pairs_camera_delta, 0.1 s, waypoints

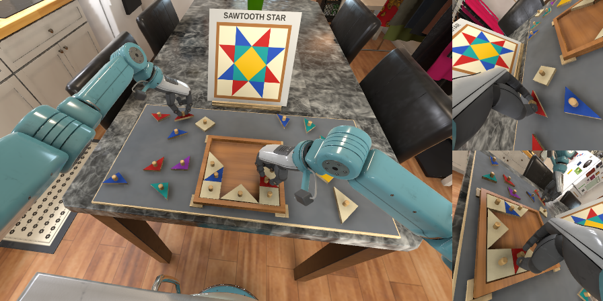R 108 68 529, -2 61 79, -67 -59 44, 9, tips 15 30 124, 16 63 125, 7 44 63. L -148 -132 693, 0 63 78, -92 30 -24, 0, tips 15 -36 124, 17 -58 125, 6 -44 69. Base. Camera 1417, 0 -62 -78

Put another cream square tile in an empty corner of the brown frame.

R: position x=+5 y=-13 z=-9 rotation rx=+0.4 ry=-0.2 rz=-0.3 grip=+1 thumb thumb_x=+0 thumb_y=+0 thumb_z=+0 index index_x=+0 index_y=+0 index_z=+0 middle middle_x=+0 middle_y=-2 middle_z=+6 | L: position x=+0 y=-5 z=-22 rotation rx=+0.2 ry=-0.3 rz=+0.0 thumb thumb_x=+1 thumb_y=-11 thumb_z=-4 index index_x=+1 index_y=+11 index_z=-4 middle middle_x=+0 middle_y=+0 middle_z=-2 | base forward=+0 left=+0 turn_left=+0.0
